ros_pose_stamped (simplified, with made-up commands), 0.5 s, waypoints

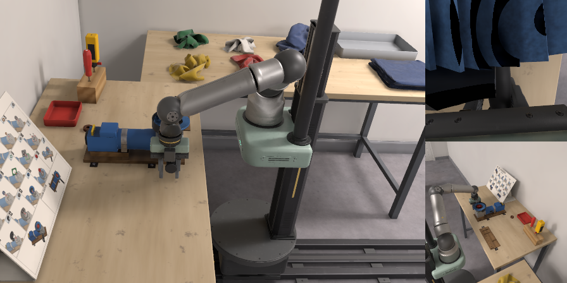R 407 408 21, -1 0 -100, -100 0 1, 37. Camera 419 1464 847, -11 -83 -55, -99 7 8
pose: {position: {x: 0.4074, y: 0.4083, z: 0.0208}, orientation: {x: 0.707, y: -0.707, z: -0.003, w: 0.002}}
gripper: {position: 0.0369}

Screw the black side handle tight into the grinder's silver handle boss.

pose: {position: {x: 0.4036, y: 0.4074, z: 0.0214}, orientation: {x: 0.707, y: -0.708, z: -0.002, w: 0.001}}
gripper: {position: 0.0000}
